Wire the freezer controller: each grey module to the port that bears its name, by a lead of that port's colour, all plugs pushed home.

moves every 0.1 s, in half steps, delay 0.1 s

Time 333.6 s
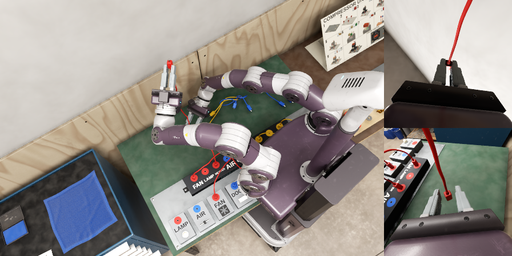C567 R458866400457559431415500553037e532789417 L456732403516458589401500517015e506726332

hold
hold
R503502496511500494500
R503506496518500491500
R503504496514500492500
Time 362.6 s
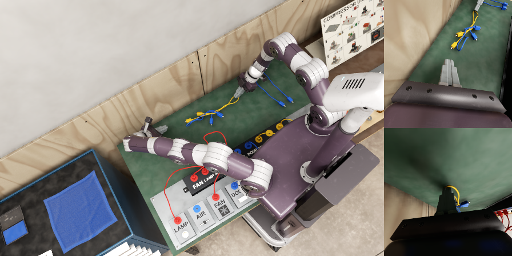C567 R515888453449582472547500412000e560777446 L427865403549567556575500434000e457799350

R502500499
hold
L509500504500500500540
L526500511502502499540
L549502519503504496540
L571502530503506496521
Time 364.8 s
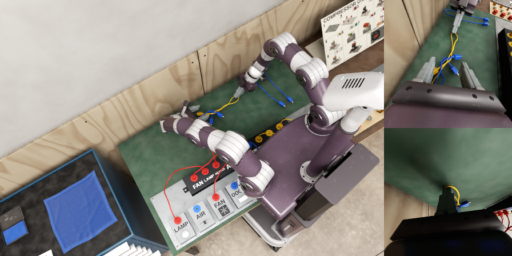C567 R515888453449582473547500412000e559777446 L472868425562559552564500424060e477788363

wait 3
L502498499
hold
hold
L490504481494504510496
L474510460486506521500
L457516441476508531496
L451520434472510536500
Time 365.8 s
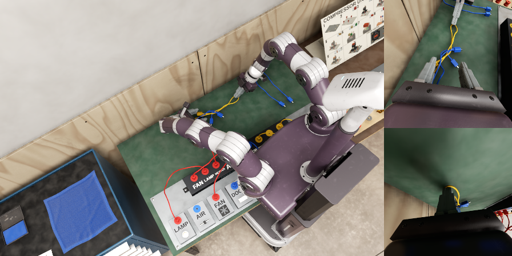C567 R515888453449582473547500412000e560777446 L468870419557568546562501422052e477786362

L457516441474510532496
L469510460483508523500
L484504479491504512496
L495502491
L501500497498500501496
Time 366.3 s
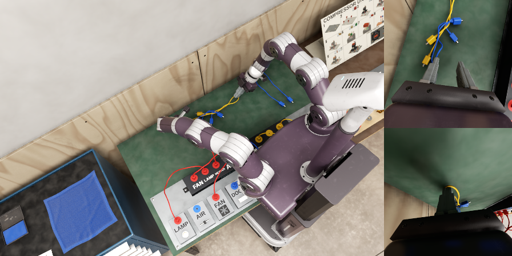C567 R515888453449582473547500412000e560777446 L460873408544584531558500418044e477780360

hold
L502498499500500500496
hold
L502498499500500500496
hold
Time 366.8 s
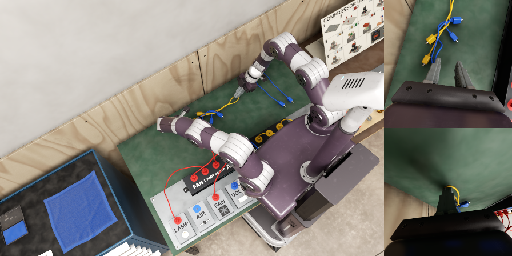C567 R515888453449582473547500412000e559777446 L460873408544585531558500418032e477780360

L502498499500500500496
Re496502502 Le504506498
L502498499500500500496
hold
L500498500501500502496
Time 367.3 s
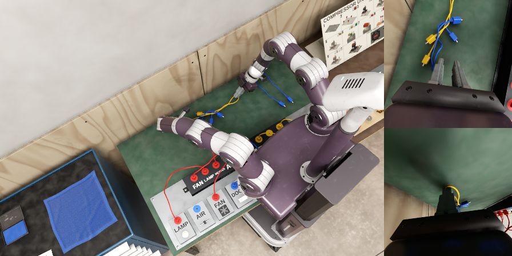C567 R515888453449582473547500412000e559777446 L460873408544585531558500418024e478781360

hold
L502498499500500500496
L505492504500502500493
L507482517500504500500
L506472533500506500500
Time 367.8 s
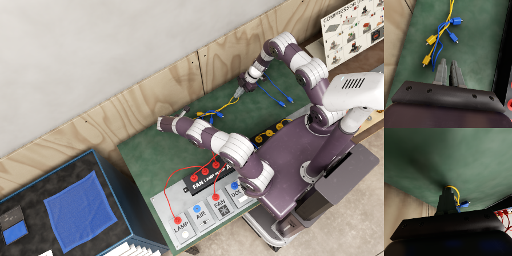C567 R515888453449582473547500412000e559777446 L460873409544585530557500418013e478780360

L507474551500508500500
L505484561500506500500
L504504562
L502522551
L501540531
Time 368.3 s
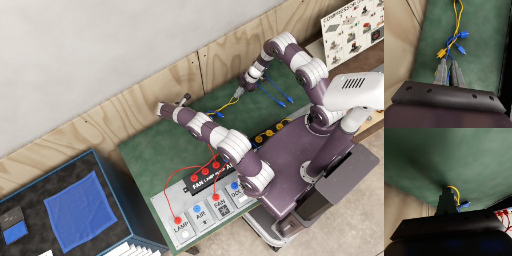C567 R515888453449582473547500412000e559777446 L461871424545585528553500415013e478785369

L502548512
L505544497
L508532489
L507520487
L506508490
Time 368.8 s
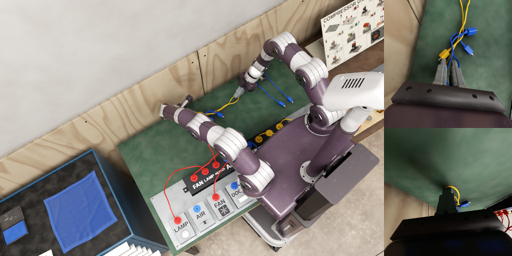C567 R515888453449582473547500412000e559777446 L462880425545585528553500415013e477791370

hold
L501498497
hold
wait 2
L504508500
L507518501
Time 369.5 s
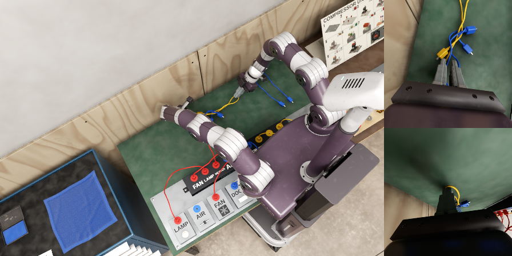C567 R515888453449582473547500412000e559777446 L462882424545585528553500415013e477792370

L507524501
L507522501
L505514502
L503508501
hold
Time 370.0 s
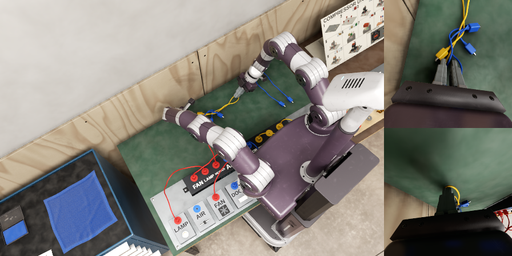C567 R515888453449582473547500412000e559777446 L464887425545585528553500415013e477795371

L502500499
L502498499500500500487
hold
hold
hold
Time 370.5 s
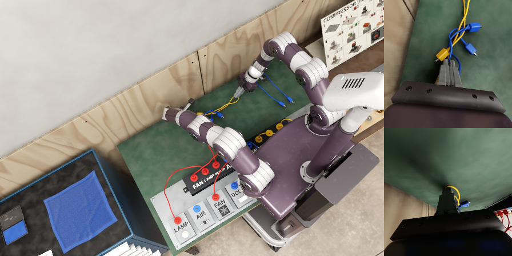C567 R515888453449582473547500412000e559777446 L464887425545585528553500415003e477795371

hold
hold
L501496497
L496482493
L489466488
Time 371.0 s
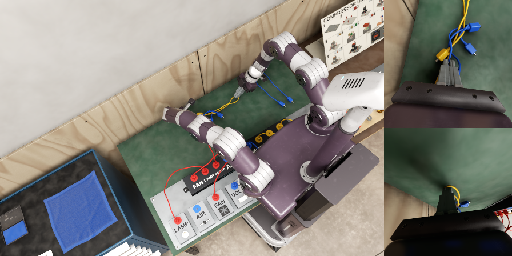C567 R515888453449582473547500412000e559777446 L463885424545585528553500415003e477794370

L484456483
L483458482
L489472488
hold
hold
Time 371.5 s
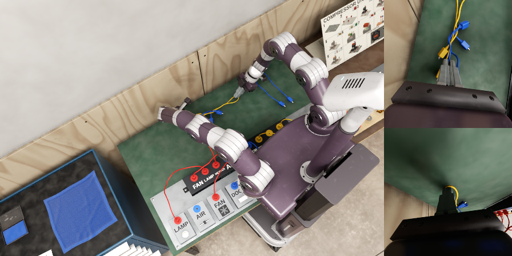C567 R515888453449582473547500412000e559777446 L460878421545585529553500415003e476788368

hold
hold
L499486498502500499500
L495470496503500496500
L491454496503500494500
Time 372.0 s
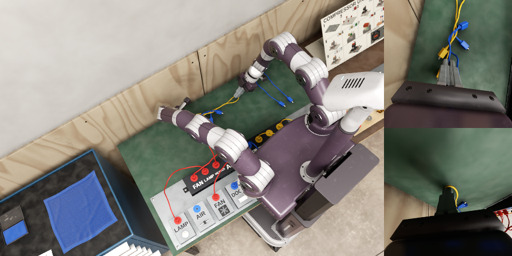C567 R515888453449582473547500412000e559777446 L459875421546584529553500415003e476787367

L488446495505500493500
L486448494504500491500
L484454491504500491500
L480462488506500490500
L477468487507500492500
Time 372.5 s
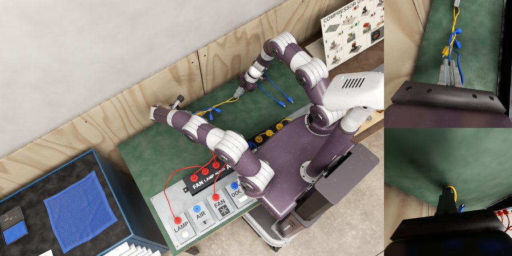C567 R515888453449581472547500412000e559777446 L456864419552579532553500415003e474783365

L477470487507500492500
L476470486507500492500
L478472485506500490500
L480474488504500491500
L486478491503500494500
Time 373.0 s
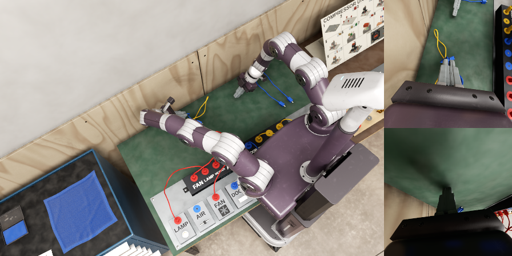C567 R515888453449582473547500412000e559777447 L450857416558573536553500415003e469784362

R502498499 L492486493504500495500
L498492496
hold
hold
hold
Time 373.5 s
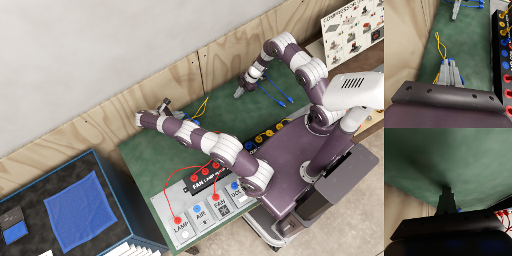C567 R515888453449582473547500412000e559777446 L448855415560571538553500415003e467785361

hold
R498492496498500501540 L504486495
R494486494497500504540e496498502 L506470494501500497500e504492495
R489478492498500505540 L510454493503502496500
R485474490497500506524 L511444492503502496500
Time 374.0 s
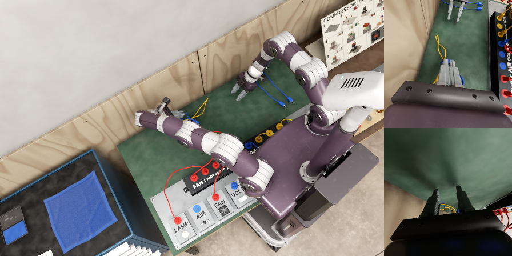C567 R514887452448581472547499412054e559776446 L449851415561570538553500415003e467783360

R482472487497500506500 L515438490503500494500
R477472483496500509500 L513438491503500494500
R469474476494500510500 L512440489503500494500
R462478471493500513500 L514442488503500494500
R455480467491500514500 L514446488504500491500
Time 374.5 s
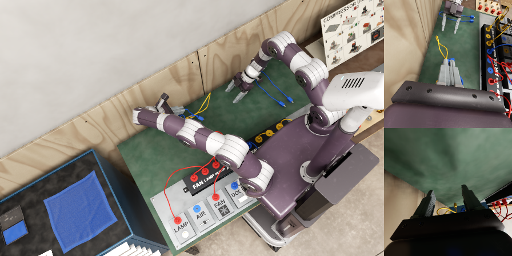C567 R506880447442575468547499412065e557773443 L452834412564566540553500415003e471772357

R455482467491500514500 L513452491505502493500
R465486473495500512500 L511462492503502494500
R480490484498500508500 L509476495
R491494491497500504500 L505486497
hold
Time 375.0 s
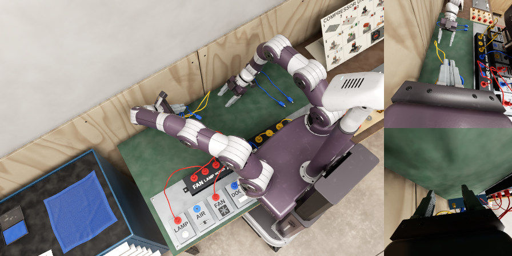C567 R498877442436568465547500412065e553774441 L454826411567562541553500415003e472768355

hold
hold
hold
hold
hold
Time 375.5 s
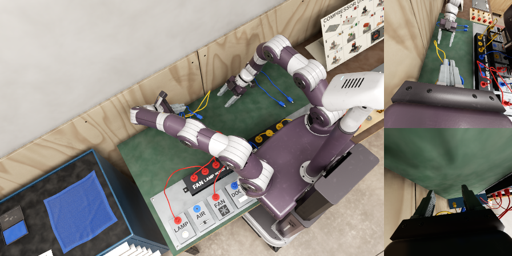C567 R497877442436568465547499412065e553774441 L454826411567562541553500415003e472768355

R504498500 L504498498
hold
hold
hold
hold
R502496499 L507500492
